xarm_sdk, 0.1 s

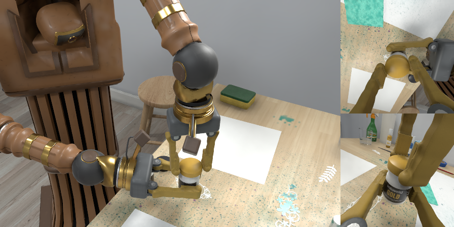R 542 237 821, 34 93 -11, 94 -34 0, 34. L 540 230 871, 0 0 -100, -9 -100 0, 44. Camera 981 66 1314, -79 22 -57, 27 96 0
right.set_servo_cartesian([542.4, 236.6, 820.8, -177.6, -83.5, 67.5])
right.set_gripper_position(289)
left.set_servo_cartesian([539.9, 230.0, 871.1, -179.8, 0.0, -5.4])
left.set_gripper_position(378)

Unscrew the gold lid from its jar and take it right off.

right.set_servo_cartesian([542.4, 236.8, 820.9, -177.8, -83.5, 67.8])
right.set_gripper_position(1)
left.set_servo_cartesian([537.1, 234.5, 882.0, -179.8, 0.1, -6.9])
left.set_gripper_position(304)
